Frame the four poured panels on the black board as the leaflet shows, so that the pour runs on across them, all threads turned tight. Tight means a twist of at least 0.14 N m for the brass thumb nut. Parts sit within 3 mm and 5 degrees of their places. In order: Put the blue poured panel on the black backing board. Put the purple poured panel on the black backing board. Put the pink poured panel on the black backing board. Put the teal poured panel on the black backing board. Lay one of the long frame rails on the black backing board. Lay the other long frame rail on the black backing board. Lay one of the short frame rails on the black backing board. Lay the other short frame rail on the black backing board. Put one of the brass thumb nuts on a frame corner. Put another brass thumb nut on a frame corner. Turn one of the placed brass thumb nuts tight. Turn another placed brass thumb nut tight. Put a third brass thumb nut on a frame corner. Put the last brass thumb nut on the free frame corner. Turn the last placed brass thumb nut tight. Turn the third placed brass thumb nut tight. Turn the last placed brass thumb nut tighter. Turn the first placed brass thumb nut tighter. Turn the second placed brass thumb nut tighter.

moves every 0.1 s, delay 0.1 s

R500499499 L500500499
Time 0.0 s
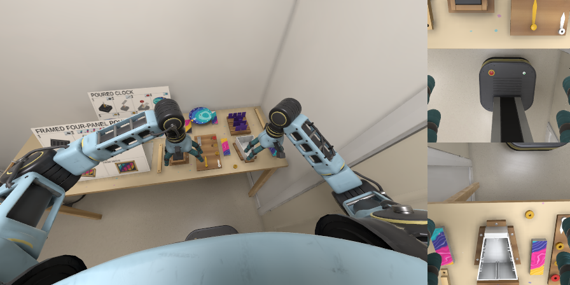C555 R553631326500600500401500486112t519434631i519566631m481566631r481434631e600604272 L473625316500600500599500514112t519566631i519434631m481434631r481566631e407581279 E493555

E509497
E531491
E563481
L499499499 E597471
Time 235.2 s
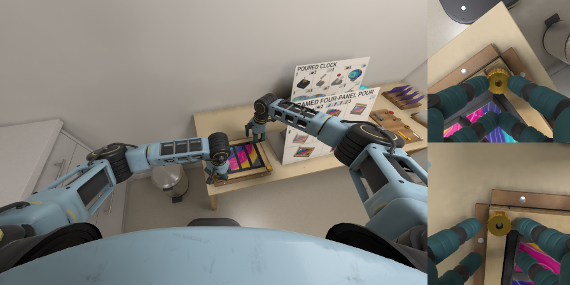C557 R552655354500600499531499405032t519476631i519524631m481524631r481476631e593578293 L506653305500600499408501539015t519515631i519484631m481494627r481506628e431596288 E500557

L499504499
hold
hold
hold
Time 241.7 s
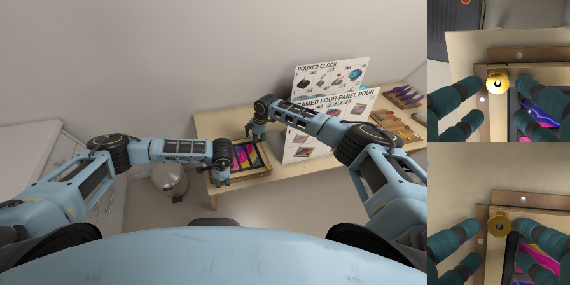C557 R552655354500600499531499405032t519476631i519524631m481524631r481476631e593578293 L509655302501600499461501592029t518522631i519477631m481478631r481522631e433591292 E500557

L492500507500429500500
L491500506500433500500
L492500503500453501500
L495500501500475501500
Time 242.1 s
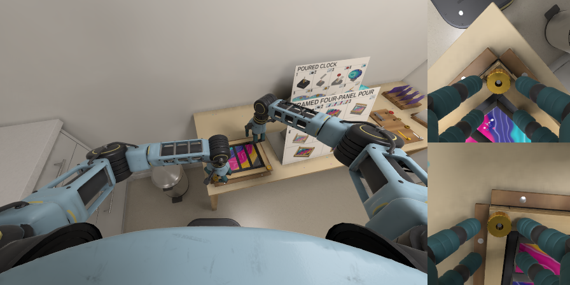C557 R552655354500600499531499405032t519476631i519524631m481524631r481476631e593578293 L506655305501600499407501538029t518522631i519477631m481478631r481522631e431596288 E500557

L498500499500492500500
hold
hold
Rt500507500i500494500m500494500r500505500 Lt500495500i500505500m500505500r500495500
R499499499500501500500t500502500i500498500m500498500r500502500 L501499499500501500500i500509500
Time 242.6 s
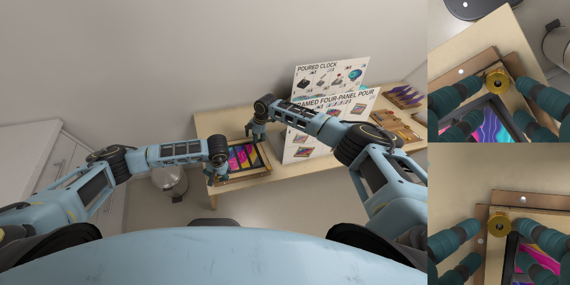C557 R552655354500600499531499405031t519476631i519524631m481524631r481476631e593578293 L506655305501600499405501531029t518522631i519478631m481478631r481522631e431596288 E500557

Rt500505498i500492498m500492498r500508498 Lt500495500i500504500m500505500r500495500
R499499499500502500500t500506500i500495500m500495500r500504500 L501500499500502500500t500495500m500505500r500495500
Rt500505500 Lt501500500i500498500m500505500r500495500
R499499499501505500500t500503501i500502501m500497501r500502501 L501500499500505500500t500497498i500507498m500505498r500495498
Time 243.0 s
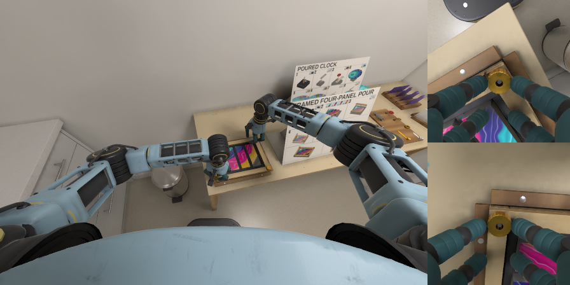C557 R552655354500600499529499404018t519483631i519518631m481517630r481482630e593578293 L506655305500600499405501532019t518517631i519482631m481484631r481516631e431596288 E500557

R499499503501525500500t500498500m500496501r500503501e496499503 L504499497500524500500t500493497i500513496m500509496r500490496
R500499506500548500500r500504501 L506499495501547500500t500489496i500517494m500513494r500487494
R501499509500564500500t500504499i500496499m500498499r500502499 L507499492501563499500m500510495
R503500509500570499500t500509498i500489497m500493497r500507497 L506499491500569499500t500489496i500515494m500507497r500493497
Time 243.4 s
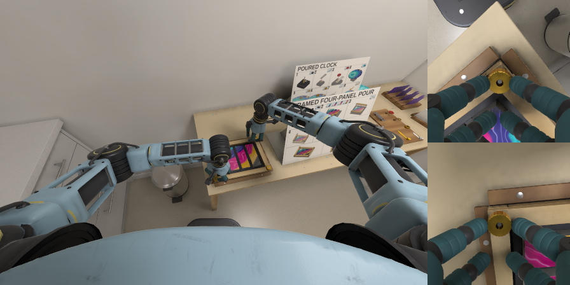C557 R552655355500600499494499400021t519482631i519520631m481514631r481485631e591578294 L508655304500600500422500562015t519516630i519485631m481493627r481506628e433593290 E500557

R505499509500572499500t500512496i500483494m500487494r500512494 L505499489500571500500i500516494
R507499507500572499500t500512495i500483493m500487494r500513494e493502502 L503499488500571500500
R508499505501572499500t500513495i500483493e496501501 L500499488501571500500
R509499503501572499500r500507498e499502499 L497499488500571499500
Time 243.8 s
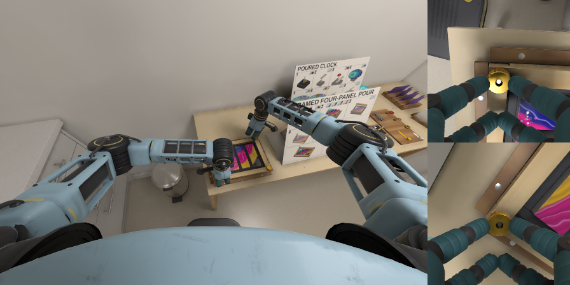C557 R554655359500600499415500448015t518485631i519516631m481505627r481493627e589579294 L509655300500600500506500600015t519515630i519484631m481494627r481506628e434588294 E500557

R510499501501572499500i500484494e501503498 L495499489500571499500
R510499498500572500500e503504497 L493499490500571500500
R509499496500572500500e505504496 L491499492501571500500
R509499494500572500500e507504494 L490499494500571500500
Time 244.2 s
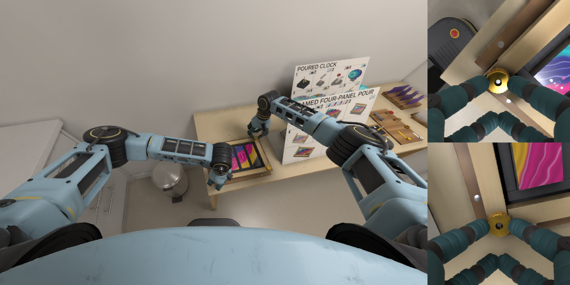C557 R558655359500600499402500521015t518485631i519516631m481505628r481493628e591580293 L508655297500600499572500569015t519515630i519484631m481494627r481506628e433582297 E500557

R507499492501573499500 L489499496500572499500
R506498490501573499500 L488499499500572499500
R504499489500572500500 L488499501500571499500
R502499488500572500500 L488499504500571500500t500491497i500518492
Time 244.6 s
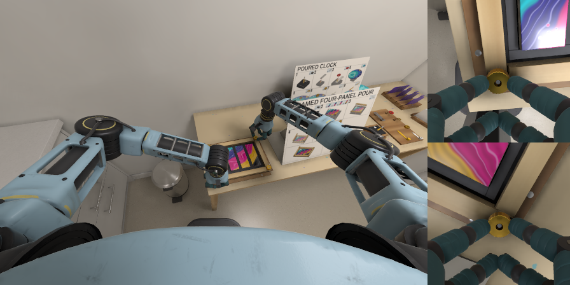C557 R561655357501600500454501589015t518485631i519517631m481505628r481493628e594582290 L504655296500600499599499490015t519515630i519484631m481494627r481506628e431576299 E500557

R499499488500572500500e507505493 L490499506501571500500
R497499488500572500500 L491499508501571499500
R495499488500572500500 L494499509500571499500
R493499490500572499500 L496499510500571499500e504481505
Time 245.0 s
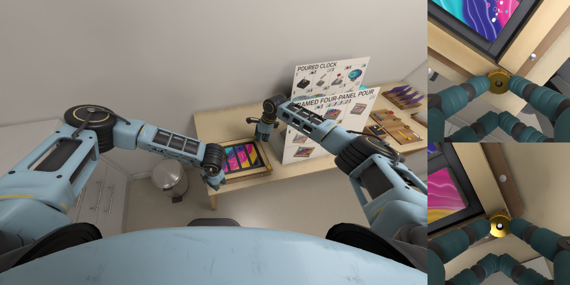C557 R561655353500600499538500593015t518486631i519517631m481505628r481493628e597584287 L501655298500600500557500418015t519516631i519484631m481494627r481506628e430569301 E500557

R491499491500572499500 L498499511500571500500
R490498493500572499500 L500499511501571499500
R489499495501573500500e494508498 L503499511500571499500
R488499498501573500500 L505499510500571499500
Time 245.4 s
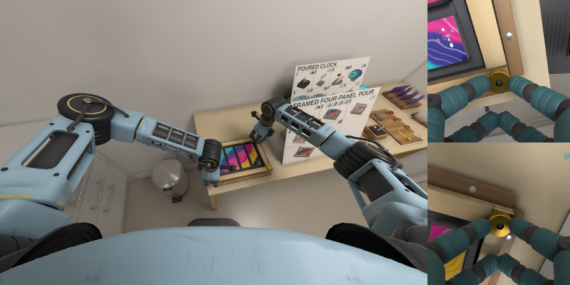C557 R558655350500600499595500531015t518486631i519517631m481505628r481493628e596588285 L500655301500600500476500403015t519516631i519485631m481494627r481506628e433564303 E500557

R488499500501572500500 L507499508501571500500
R489498502500568500500 L508499506501567500500
R493498501500548500500t501511496i499483493r500506497 L506499503501548500500
R496498500500525499500
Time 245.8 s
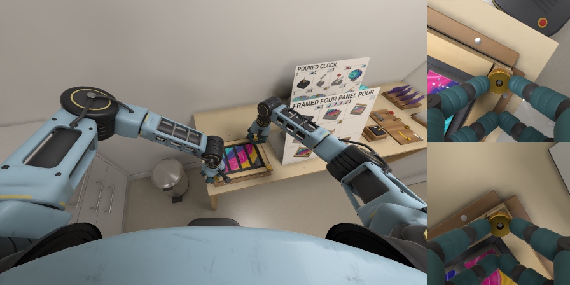C557 R554655351500600499586500450015t518486631i519517631m481505628r481493628e592591285 L503655304500600499412500452015t519516631i519485631m481494627r481506628e437561303 E500557

hold
Lt500492497i500514494m500504498r500496498
Rt500510496i499485494m500496498r500504498 Lt500495499i500509497m500499501r500501501
Ri499486495m500495498 Lt500497499i500506498m500498501r500502501
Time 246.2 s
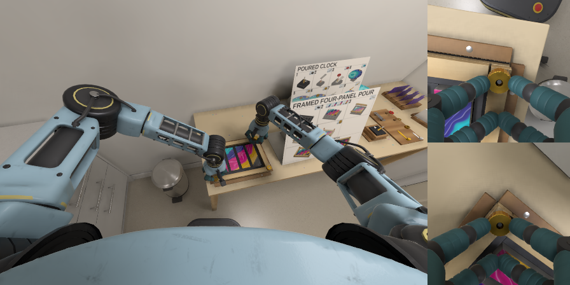C557 R553655351500600499579499439016t519485631i519518631m481506628r481493628e592591285 L503655305500600500407500464017t519517631i519484631m481492628r481507628e437561303 E500557

Rt500504499i500494498m500498499r500502499 Lt500498499i500503499m500499500r500501500
Rt500499500i500501500m500501500r500499500 Lt500500499i500499500m500501499r500499499
R500499498500499500500t500497500i500503500m500503500r500497500 L499499499500499500500t500502500i500497500m500499500r500501500
R500499498500497500500t500496500i500504500m500504500r500495500 L499499498500497500500t500504500i500496500m500496500r500504500
R503499497500479500500t500494500i500506500m500510502r500490502 L497499497500480500500t500505500i500495500m500491501r500510501
R507499496500456500500i500502500m500511503r500490503e509492501 L494500495500457500500t500503500i500497500m500490502r500511502
R510499496500438501500m500510502r500491502e512489501 L492500493500439500500i500498500m500491502r500510502
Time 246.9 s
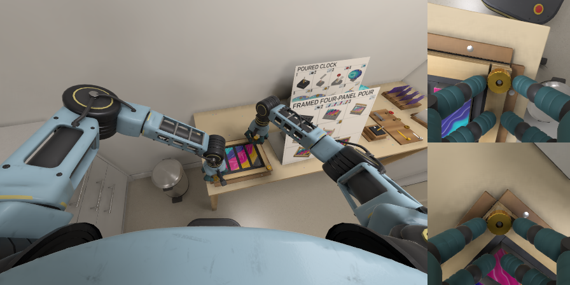C557 R554655351501600499587499450027t519479631i519523631m481513629r481486629e593590285 L503655304500600500412500452026t519522631i519479631m481487628r481513629e436562303 E500557

R510499497500430501500m500507501e511489501 L492500490500432500500m500494502
R511499500500428501500m500504501e507490502 L494499489500430500500m500496501r500504501
R511499502500427501500e505490503 L496500488499429500500m500497501
R510499505500427500500r500499501e502490505 L498499488500429500500
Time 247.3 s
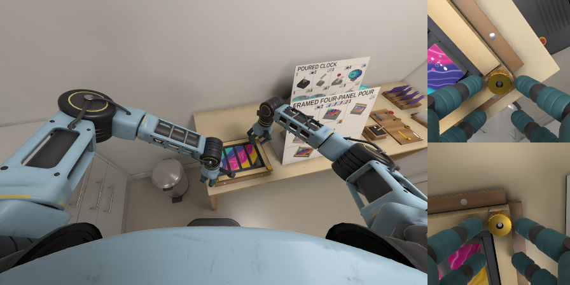C557 R558655350500600500595500531028t519477631i519522631m481521631r481479631e597587286 L500655301500600500474500403028t519522631i519478631m481479630r481521630e432565302 E500557

R508499507500427500500 L501500488500429500500
R506499508500427500500r500499500 L503500489500429500500
R504499509500427500500 L505500489500428500500
R501499510500427501500 L507500491500429500500
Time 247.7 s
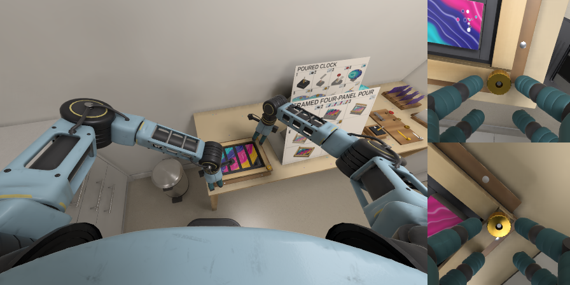C557 R561655353500600500537500593028t519477631i519522631m481522631r481478631e596584287 L501655298500600499556499417028t519522631i519478631m481478631r481521631e431570301 E500557

R499499511500427500500 L509499493500429500500
R496499511500427500500e488492512 L510499495500429500500
R494499509500427500500 L510499497500429500500
R492499508500427500500 L510500500500429500500
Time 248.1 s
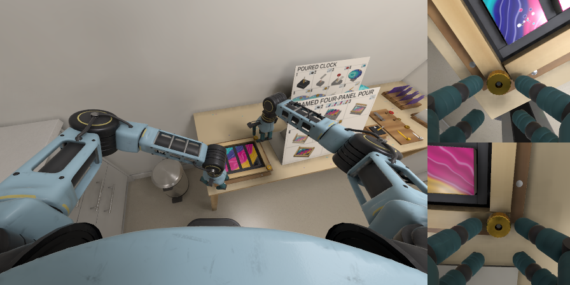C557 R561655357500600500452500588028t519477631i519522631m481522631r481478631e593581291 L504655296500600500599500489028t519522631i519478631m481478631r481521631e432577299 E500557

R491499506500427500500 L510500502500429500500
R489499503500427500500 L509500504500429500500
R488498501500427500500 L508500506500429500500e505515494
R488499499500427500500 L506500508500429500500
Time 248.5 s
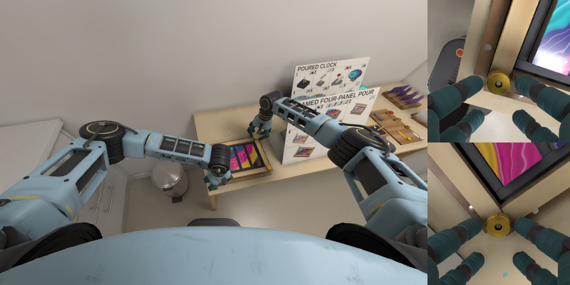C557 R557655359500600500402500518028t519477631i519522631m481522631r481478631e590580293 L508655297500600499573500568028t519522631i519478631m481478631r481522631e433583297 E500557

R488499497500427500500e495494505 L505500509500429500500
R489499494500427500500 L502499510500429500500
R490499492500428500500 L499500510500429500500
R492499489499428500500 L496500510500429500500
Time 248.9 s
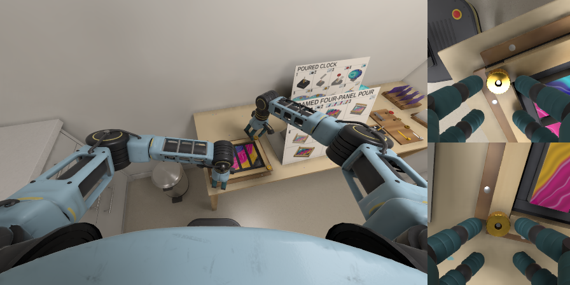C557 R553655358500600500431500428028t519477631i519522631m481522631r481478631e590579294 L509655301500600500486501599028t519522631i519478631m481478631r481522631e434589294 E500557

R494499488499427500500 L494500509500429500500
R497499488500427501500 L493500508500429500500
R499499488500429501500e508494499 L491500506500431500500
R500499490500447501500 L493500504500448500500
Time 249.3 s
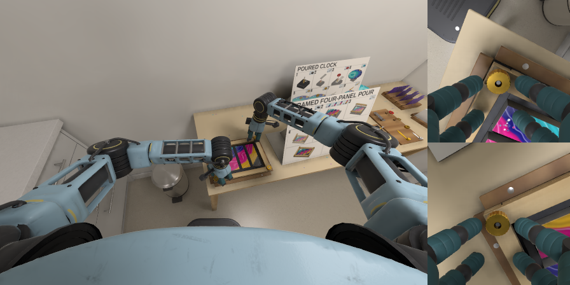C557 R552655355500600500500500400028t519477631i519522631m481522631r481478631e593578293 L508655304501600500422501563028t519522631i519478631m481478631r481522631e432594289 E500557

R500499494500471500500 L495500502500471500500
hold
hold
hold
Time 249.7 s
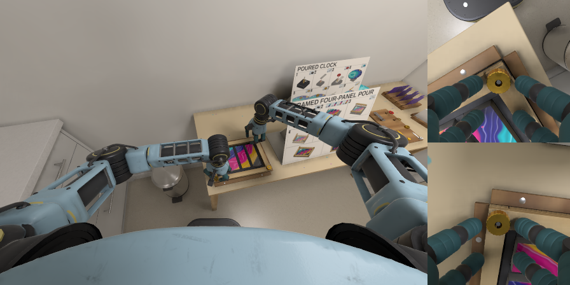C557 R552655353500600500536500407028t519477631i519522631m481522631r481478631e594577293 L506655305501600499405501531028t519522631i519478631m481478631r481522631e431596288 E500557

Rt500504500i500496500m500496500r500503500 L500499499500501500500t500497500i500503500m500503500r500497500
Rt500506500i500494500m500495500r500504500 Lt500496500i500505500m500505500r500496500
R499499499500501500500t500506500i500494500m500495500r500504500 L500499498500501500500t500496500
R499499500500505500500t500506500i500494500m500495500r500504500 L501500498500505500500t500496500i500505500m500505500r500496500
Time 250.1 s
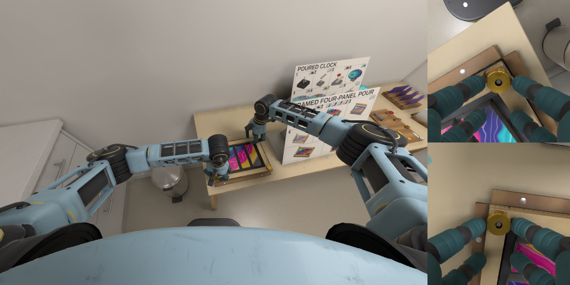C557 R552655353500600500536500407020t519482632i519518632m481517631r481481631e593577293 L506655305501600499405501532021t519518631i519482631m481482631r481518631e431596288 E500557

R499499503500525500500t500501499i500499499m500496500r500504500 L504500496500525500500t500496500i500505500m500505500r500496500
R499499507500548500500t500500499r500504500 L506500495500547500500t500501500i500501500r500496500
R501500510500565499500t500504498i500495498m500498499r500501499 L507499492501564500500t500498499i500503499m500502499r500498499
R502500510500571499500t500508498i500488497m500492497r500506498 L507499491501570499500t500493498i500509497m500507497r500493498
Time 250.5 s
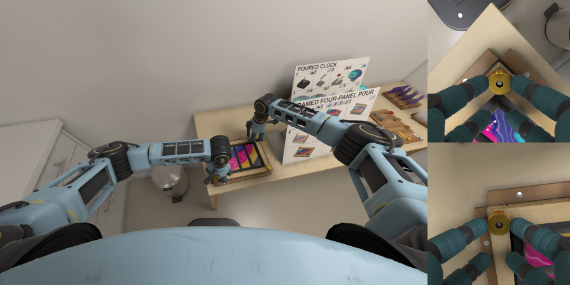C557 R552655356500600499480499402017t519484631i519517631m481513631r481485630e591578293 L508655303500600500437500577019t519518631i519483631m481487630r481514630e433593291 E500557

R504499509500572499500t500512496i500483494m500487494r500512495e490503504 L505499489500571499500t500489496i500516493m500513494r500488494
R506499508501573499500t500512496i500481493m500486494r500513495e494501502 L503499488500571500500i500517493m500512495r500488495
R508499506501573499500m500491496 L500499488500571500500t499489496i500517493m500509496r500491496
R509499504501573500500 L498499488500571500500i500517493
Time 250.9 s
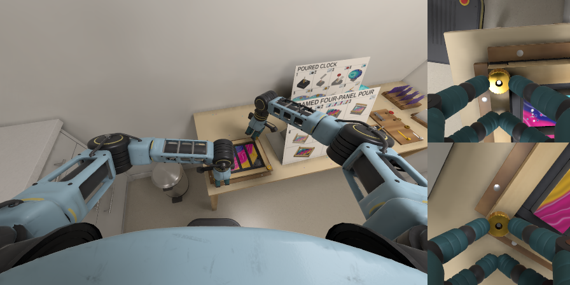C557 R554655359501600499417500444015t519485631i519516631m481505627r481492628e589579294 L510655300500600500507500600016t519516630i519484631m481494627r481507627e434588294 E500557

R510499502501573500500 L495499489500571499500
R511499499500573500500 L493498490500571499500
R510499497500573499500e504502497 L491498491500571500500
R510499495500572499500e506502496 L490499493500571500500e497479509
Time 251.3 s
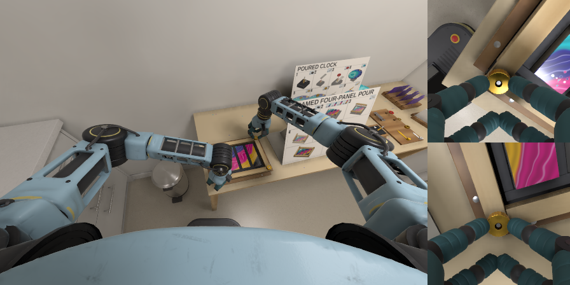C557 R558655359500600499404500528015t519484631i519515631m481505627r481492628e591580293 L508655296501600499580500560016t518516630i519484631m481494627r481507627e433582297 E500557

R508499492500572499500e508502494 L489499496501571500500
R507499490501573500500 L488499498500571499500
R505499489501573500500 L488498501500571500500
R503499488500573500500 L489498503500571500500
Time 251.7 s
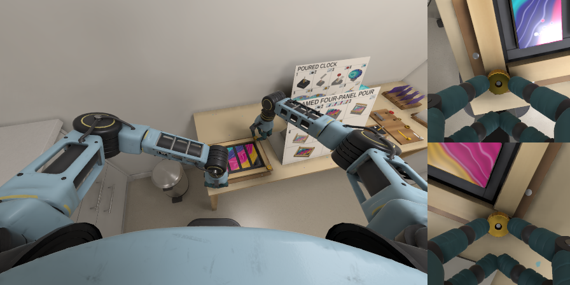C557 R561655357500600500460500592015t519484631i519516631m481505627r481492628e594582290 L504655296500600499598499479016t518516630i519484631m481494627r481507627e432575300 E500557

R500499487500573500500 L490499505501571500500
R498499487500573500500e505506493 L491499507500571499500
R495499488500573499500e503505494 L493499509500571499500
R493499489500573499500e500506496 L495499510500571499500
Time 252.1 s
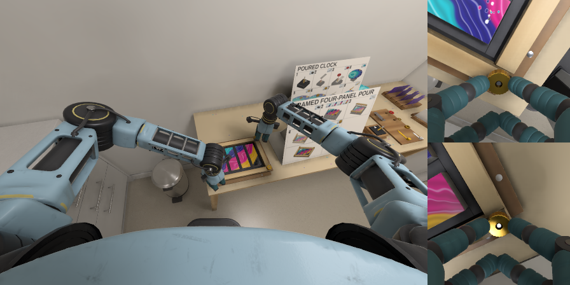C557 R561655353500600500545500589015t519485631i519516631m481505627r481492628e597584287 L501655298500600499548499412016t518516630i519484631m481494627r481507627e431569301 E500557

R491499491500573500500e498508496 L498498510501571499500
R490499493500572500500e496509497 L500498511501572500500
R489499495500572500500e493510498 L502499510501572500500
R488499497500573499500e490510500 L505499509500571500500
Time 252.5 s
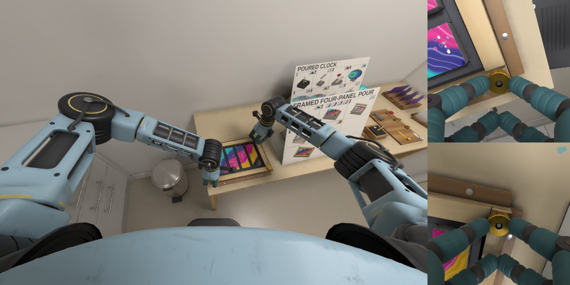C557 R558655350500600499597500523015t519485631i519516631m481505627r481492628e596587286 L501655302500600500464500407016t518516630i519484631m481494627r481507627e433564303 E500557

R488499500500573499500e488510501 L507498508500571499500
R489499502501569499500e487509502 L508498506500567499500i499518493
R492499501501548500500 L506498504500547499500i499518493
R496499500501525500500 L503499501501525500500i499517493
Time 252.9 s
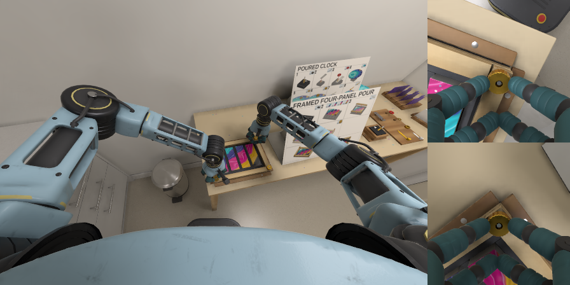C557 R554655351500600499584499446015t519485631i519516631m481505627r481492628e593590285 L503655304500600499409500458015t518516631i519485631m481494627r481507627e437561303 E500557

R498499499 Li498517493
Li498517493
Rt500508498i500487495m500499500r500501500 Li498517493
Rt500505498i500492497m500501500r500499500 Lt501492497i499513495m500505498r500495498
Rt500502499i500497499 Lt500497499i500504498m500502499r500498499
Rt500499500i500501500 L499498499500499500500t500501500i500499500m500499500r500501500
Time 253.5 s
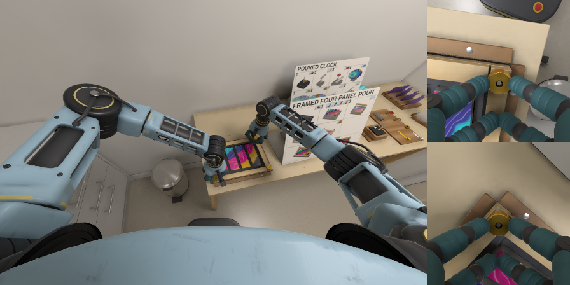C557 R554655351500600500580500440017t519484631i519517632m481506628r481491628e592591285 L503655305500600500406500465017t518517631i519484631m481494627r481507627e437561303 E500557

R499499498500499500500t500497500i500503500m500502500r500498500 Lt500503500i500497500m500497500r500503500
R500499498500495500500t500495500i500505500m500504500r500496500 L498499499500494500500t500505500i500495500m500495500r500505500
R503499497500475500500t500494500i500506500m500511502r500491502 L496500497499475500500t500506500i500495500m500490502r500509502
R506499496500452500500t500497500i500503500m500512503r500491503 L493500495499453500500t500502500m500489503r500510503
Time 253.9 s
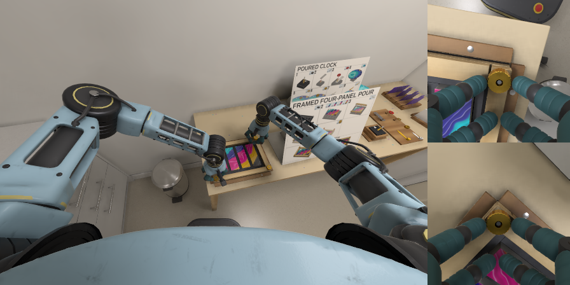C557 R554655351500600500585500448026t519479631i519521632m481510628r481487628e593590285 L503655305500600500410500456026t518522631i519480631m481489628r481512628e437561304 E500557

R509499497500435500500m500511503r500492503 L492500492500437500500m500490503r500509503
R511499498500429500500e509489502 L492499490500431500500
R511499500500427500500m500504501r500497501e507488504 L494499489500429500500m500496501r500504501
R511499503499427500500i500500499r500498500e504488505 L496500488500429500500
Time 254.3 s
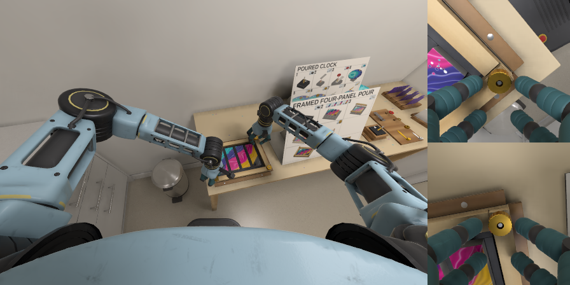C557 R557655350500600500597500526028t519478631i519523632m481521631r481480631e596587286 L501655302501600499468500405028t518522631i519478631m481480631r481520631e433564303 E500557

R509499505499427500500e501490506 L499500488500429501500
R508499507499427501500e499491507 L502500488500429500500
R506499508500427501500r500499500e497493507 L504500489500428500500
R504499510500427501500e494493508 L505499490500428500500
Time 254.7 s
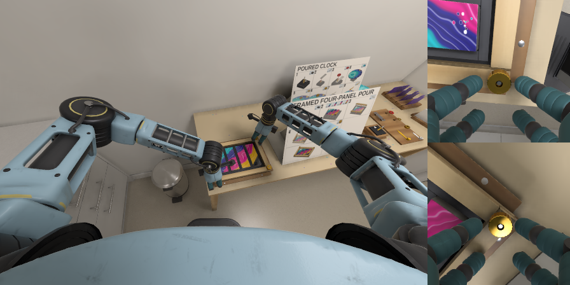C557 R561655353500600499531501595028t519478631i519522631m481521631r481478631e597584287 L501655298500600500560499420028t518522631i519478631m481479631r481522631e431568301 E500557

R501499511500427500500e490493510 L507499491499429500500
R498499511500427500500e489493511 L509499493500429500500
R495499510500427500500 L510500496500429500500
R493499509500427500500 L511500498500429500500
